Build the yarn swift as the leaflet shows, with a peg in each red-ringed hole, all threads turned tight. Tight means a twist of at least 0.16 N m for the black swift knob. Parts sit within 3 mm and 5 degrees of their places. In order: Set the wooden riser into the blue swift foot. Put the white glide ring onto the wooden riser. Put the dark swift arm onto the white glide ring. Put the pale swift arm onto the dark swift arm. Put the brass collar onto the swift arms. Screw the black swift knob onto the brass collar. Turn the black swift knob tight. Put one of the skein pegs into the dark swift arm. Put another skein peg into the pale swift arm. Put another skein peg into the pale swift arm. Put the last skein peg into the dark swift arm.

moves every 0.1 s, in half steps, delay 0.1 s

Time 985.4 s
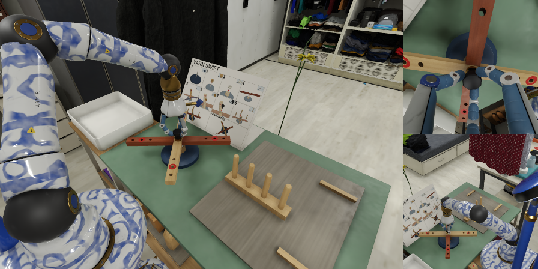C539 R474617399499600500462500407028t500480645i522506646m483517645e414523355

Rt501515493i470499487m517478488
Rt500505498i491499497m506493497
Rt500499500i501500500m500501500
Rt500499500i501501500m499500500
Rt500499500i501502500m498500500
Rt500499500i501503500m498500500
Rt500495500i503505500m495501500
Rt500494500i503507500m494499500
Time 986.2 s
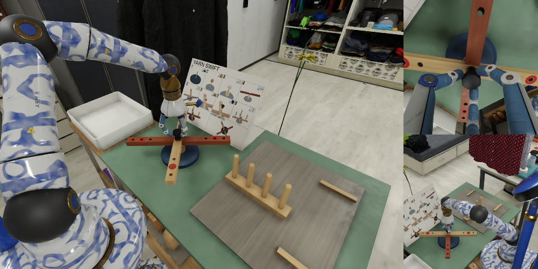C539 R474617399499600500461500408035t500476646i525507646m481518646e413523355

Rt500493501i502506501m494498501
Rt500497501i500505501
Rm498498501
Rm499499500
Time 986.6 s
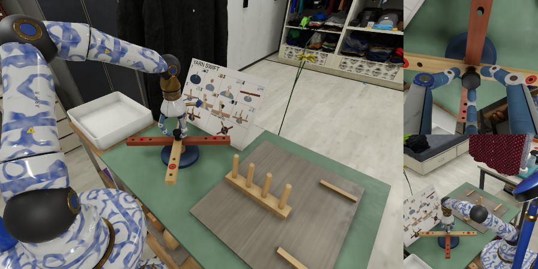C539 R474617399499600500461500408045t500470647i527514647m475516647e413523355

Rm499499500
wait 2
R500484500
R501470499
R507462493499498499500
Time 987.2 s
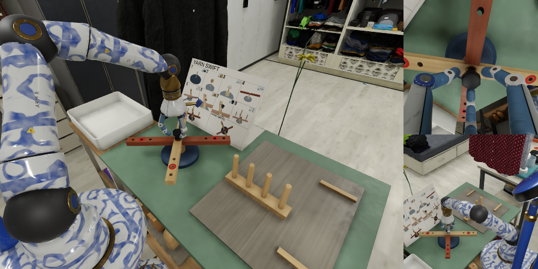C539 R474616399499600500461500408044t500470647i526515647m474515647e413522354

R518460487499492499500
R543464472500478500500
R571474452500466500500
R592480436499460501500e558486489
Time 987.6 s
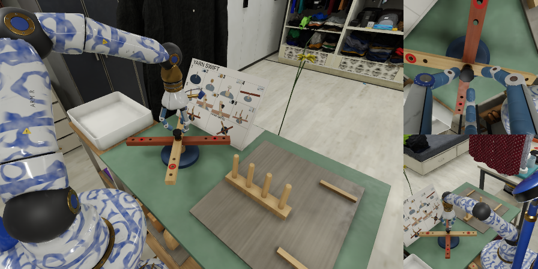C539 R480607394500600500472500404044t500470647i526515647m474515647e419518350

R602484429500458500500e566490492
R606490427500456500500
R606494427500458500500
R602496429500458500500
